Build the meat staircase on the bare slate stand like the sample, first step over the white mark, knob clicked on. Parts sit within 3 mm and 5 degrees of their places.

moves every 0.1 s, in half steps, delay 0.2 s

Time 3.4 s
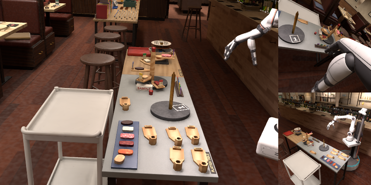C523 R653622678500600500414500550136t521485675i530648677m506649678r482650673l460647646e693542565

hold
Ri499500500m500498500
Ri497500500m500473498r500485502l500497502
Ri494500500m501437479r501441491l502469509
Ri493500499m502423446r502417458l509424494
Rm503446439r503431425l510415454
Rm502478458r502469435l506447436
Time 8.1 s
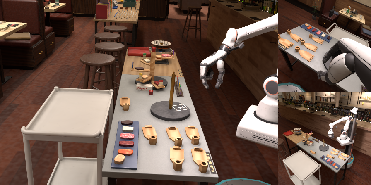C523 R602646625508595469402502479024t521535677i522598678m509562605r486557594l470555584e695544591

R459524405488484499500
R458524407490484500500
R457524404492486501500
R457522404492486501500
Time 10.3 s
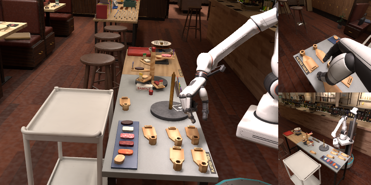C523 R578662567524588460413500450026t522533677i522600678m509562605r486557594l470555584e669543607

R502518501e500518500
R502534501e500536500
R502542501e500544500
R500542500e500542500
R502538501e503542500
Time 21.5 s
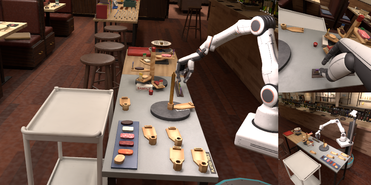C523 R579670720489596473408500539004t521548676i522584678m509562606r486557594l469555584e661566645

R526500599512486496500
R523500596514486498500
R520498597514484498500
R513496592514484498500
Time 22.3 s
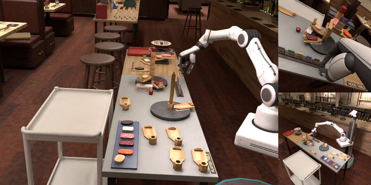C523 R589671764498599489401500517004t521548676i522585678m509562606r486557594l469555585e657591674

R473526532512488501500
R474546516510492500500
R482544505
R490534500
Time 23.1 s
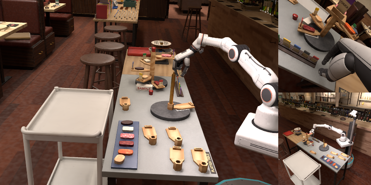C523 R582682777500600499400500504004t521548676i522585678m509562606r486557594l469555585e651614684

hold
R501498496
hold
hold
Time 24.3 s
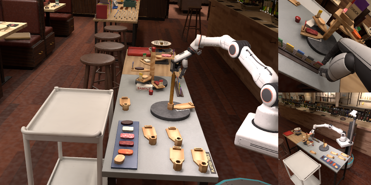C523 R578684770501600500400501502004t521548676i522585678m509562606r486557594l469555585e650607681

R500498483i500497501
R501498491t500504500i500497500
Rt500504500i501496500
Rt500504500i501495500
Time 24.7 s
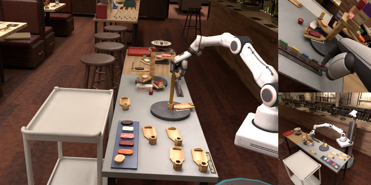C523 R577684766501600500400501502000t521552676i522582678m509562606r486557594l469555585e650600677

Rt500504500
Rt500504500i500497500
Rt501506498i501494498m500500498r500500499l501500499
Rt501513495i502486494m500499495r500500496l501501496
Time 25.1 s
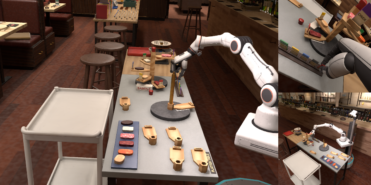C523 R577684766501600500400501502000t521556677i523578679m509562606r486557594l469555585e650600677

Rt502518493i504480492
Rt502518493m500500495r500500496l501501496
Ri503481493m500500495r500500496l501501497
Rt501513496i501486495m500500497
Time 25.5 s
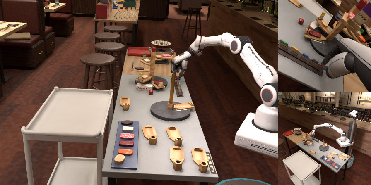C523 R577684766501600500400501502000t522557676i524577678m509561601r486557590l470556581e650600677

R500496497t500504498i500495498m500499501r500500501l500500501
R501494498t500499500i500501500m500500503r500500503
Rt500499500i500502500m500500503l500499502
Rt500499500i500502500
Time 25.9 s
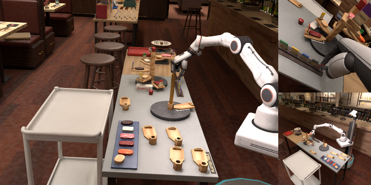C523 R577683766501600500400501502000t522556676i524578678m509561599r486557589l470557580e650600677

Rt500498500i500502500
Rt500494500i500505500m500500501l500500501
Rt500494500i499506500m500500503r500500502l500500502
Rt500495500m500500503r500500503l500500502
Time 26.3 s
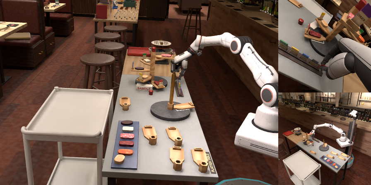C523 R577683766501600500400501502000t522554676i524580678m509561601r486557590l470556581e650600677

Ri499502500m500501503l500500502
Ri499501500
Ri499500500r499500501l501499502
R500498510m500500501
R501498520
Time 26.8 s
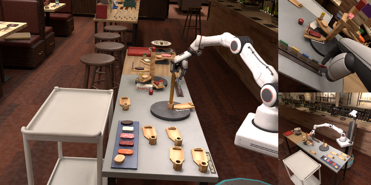C523 R577683766501600500400501502004t522548676i523585678m509562605r486557593l469556583e650600677

R502498528t500499500
R504494532
R517492529
R528492519
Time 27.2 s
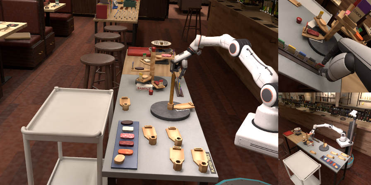C523 R577683770501600500400501502004t522548676i522585678m509562606r486557594l470555585e650606680

R534490514
R539492510502496501500
R557492503500486500500
R572492494500476500500
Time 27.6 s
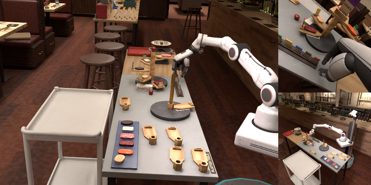C523 R584682776501600500400501502005t521547676i522585678m509562606r486557594l470555585e653612684

R570496490499472502500
R554500486499472502500
R530510485498478499500
R511514484498486499500
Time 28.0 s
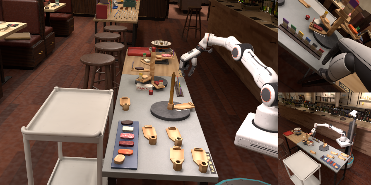C523 R596681776499600501401500487005t521547676i522585678m509562606r486557594l470555585e657613686

R502512487498492499500
R500502493
hold
hold
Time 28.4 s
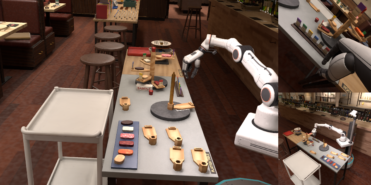C523 R600684774499600501403499475005t521547676i522585678m509562606r486557594l470555585e659615687

R494476484498492499500
R489454470500484500500
R491440457501478498500
R496438451500474500500
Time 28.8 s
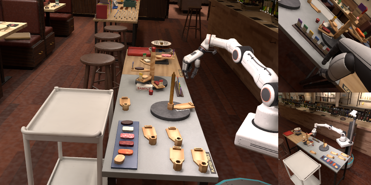C523 R599681772499600500404499471005t521547676i522585678m509562606r486557594l470555585e658615687

R495452458498478499500
R497470469498486499500
R500486483498492499500
R501492491
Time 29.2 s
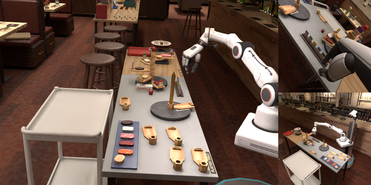C523 R598671764499600501410500457005t521547676i522585678m509562606r486557594l470555585e656609684

hold
hold
hold
B501492500
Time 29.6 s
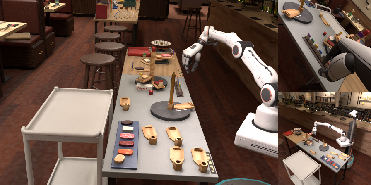C523 R598669762500600501411500454005t521547676i522585678m509562606r486557594l470555585e656608684

B504479500
B506464500
B508453500
R504500501 B510446500
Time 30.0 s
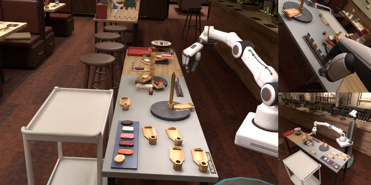C523 R600669768500600501411501454005t521547676i522585678m509562606r486557594l470555585e659608692

B510444500
B510445500
B509453500
B507463500
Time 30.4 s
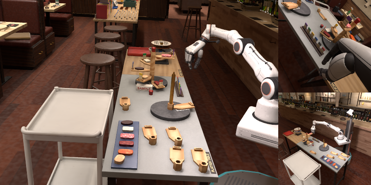C523 R607669788500600500411500454005t521547676i522585678m509562606r486557594l470555585e665609709

B504476500
hold
hold
hold
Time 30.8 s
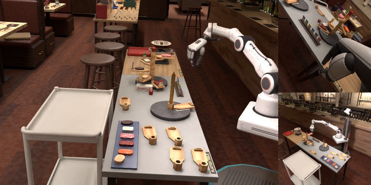C523 R613669804500600500411500454005t521547676i522585678m509562606r486557594l470555585e671608725

hold
hold
hold
hold
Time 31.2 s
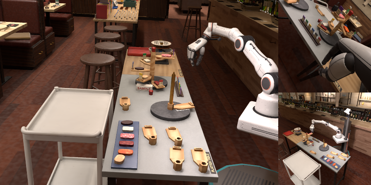C523 R613669804500600500411500454005t521547676i522585678m509562606r486557594l470555585e671608725

R498508482500492500500
R494522467500482500500
R490534454500474500500
R489538446500470500500
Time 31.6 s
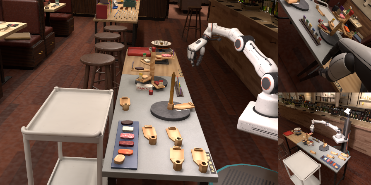C523 R613670803500600500412500452005t521547676i522585678m509562606r486557594l470555585e671608725

R489538446500470500500
R490536452500474500500
R494530464498482499500
R497522476498488499500
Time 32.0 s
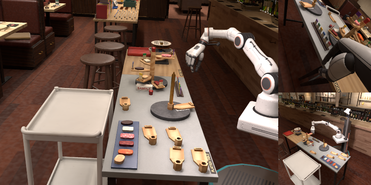C523 R611678793499600501425500434005t521547676i522585678m509562606r486557594l470555585e669603722

R500510490
R499502494
hold
hold
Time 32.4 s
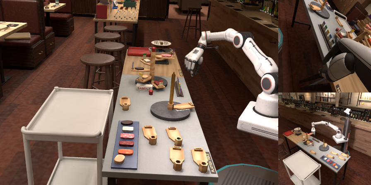C523 R610684787500600501432500427005t521547676i522585678m509562606r486557594l470555585e667602720

R497482476500496500500
R494468452500492500500
R487454425500486500500
R485454409500482500500
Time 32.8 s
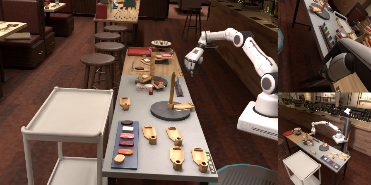C523 R609682784500600500433500426005t521547676i522585678m509562606r486557594l470555585e667600719

R486454402500482500500
R488458406498486499500
R490468430497492498500
R493480454497496498500
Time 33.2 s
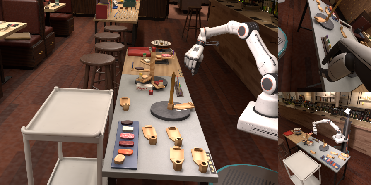C523 R606672763499600502443501418005t521547676i522585678m509562606r486557594l470555585e667581704

R497490476
hold
hold
hold
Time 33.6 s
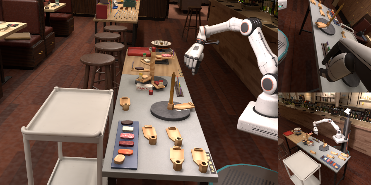C523 R605669757500600501445501417005t521547676i522585678m509562606r486557594l470555585e667578700

hold
hold
B502496500
B505487500
B509477500
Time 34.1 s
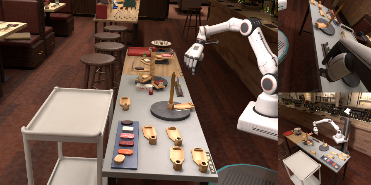C523 R605669757500600500445500417005t521547676i522585678m509562606r486557594l470555585e667578700

B513469500
B516461500
B518455501
B520448501
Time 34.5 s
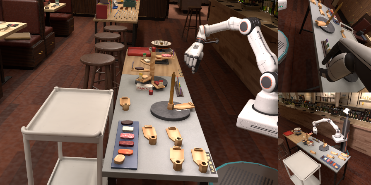C523 R606669766500600500445501417005t521547676i522585678m509562606r486557594l470555585e668578709

B522444500
B524441500
B525437501
B525437501
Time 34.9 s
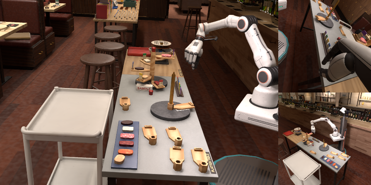C523 R610669789500600500445500416005t521547676i522585678m509562606r486557594l470555585e672578733

B525439501
B524440501
B522444500
R502498497 B521448500
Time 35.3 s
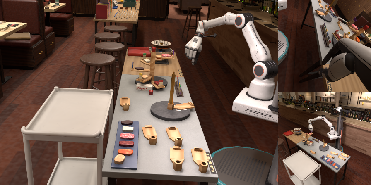C523 R614669822500600500445500416005t521547676i522585678m509562606r486557594l470555585e677578769

B519455500
B516461501
B512468501
B509477500
